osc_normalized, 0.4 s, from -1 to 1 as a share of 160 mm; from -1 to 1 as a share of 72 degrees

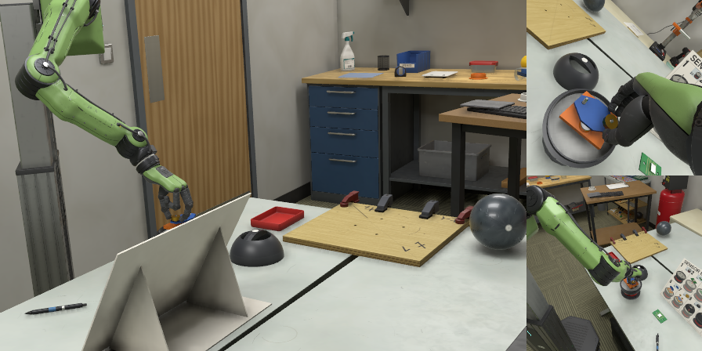R 267 -502 883, 1 -2 -100, 79 -61 2, 31, tips 15 24 124, 24 70 125, 7 70 125, -10 40 66. Base. Camera 133 -2298 1446, 20 95 -25, 97 -22 -5

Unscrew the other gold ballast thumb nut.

[0.001, -0.004, 0.002, 0.006, -0.008, -0.630, 0.35, 0.000, 0.000, 0.000, 0.000, 0.000, 0.000, 0.000, 0.000, 0.000, 0.000, 0.000, 0.000, 0.000, 0.000, 0.000]
